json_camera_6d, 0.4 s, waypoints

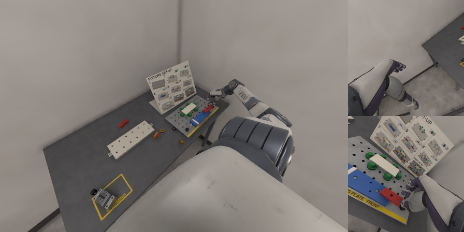R 290 -102 896, -1 64 77, -71 -55 45, 12, tips 15 34 125, 23 61 125, 6 60 125, -10 40 66, -21 39 60. L -561 334 28, 0 64 77, 71 54 -45, 96, tips 15 12 123, 21 -106 124, 4 -106 125, -13 -107 122, -28 -104 102. Base. Head -45 50. Camera 720, 0 -64 -77
{"right": {"position": [0.290, -0.102, 0.896], "rotation": [-0.707, 0.535, -0.462, -0.707, -0.548, 0.448], "gripper": 0.012, "thumb": [0.015, 0.034, 0.125], "index": [0.023, 0.061, 0.125], "middle": [0.006, 0.060, 0.125], "ring": [-0.010, 0.040, 0.066], "little": [-0.021, 0.039, 0.060]}, "left": {"position": [-0.561, 0.334, 0.028], "rotation": [0.708, -0.541, 0.453, 0.706, 0.543, -0.455], "gripper": 0.096, "thumb": [0.015, 0.012, 0.123], "index": [0.021, -0.106, 0.124], "middle": [0.004, -0.106, 0.125], "ring": [-0.013, -0.107, 0.122], "little": [-0.028, -0.104, 0.102]}, "base": [0.000, 0.000, 0.000], "head": [-0.784, 0.874]}

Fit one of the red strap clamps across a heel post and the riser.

{"right": {"position": [0.288, -0.099, 0.896], "rotation": [-0.716, 0.554, -0.425, -0.698, -0.551, 0.456], "gripper": 0.027, "thumb": [0.015, 0.023, 0.125], "index": [0.023, 0.071, 0.125], "middle": [0.006, 0.071, 0.125], "ring": [-0.010, 0.040, 0.066], "little": [-0.021, 0.039, 0.059]}, "left": {"position": [-0.561, 0.334, 0.028], "rotation": [0.709, -0.540, 0.454, 0.706, 0.543, -0.455], "gripper": 0.096, "thumb": [0.015, 0.012, 0.123], "index": [0.021, -0.106, 0.124], "middle": [0.004, -0.106, 0.125], "ring": [-0.013, -0.107, 0.122], "little": [-0.028, -0.104, 0.102]}, "base": [0.000, 0.000, 0.000], "head": [-0.781, 0.874]}
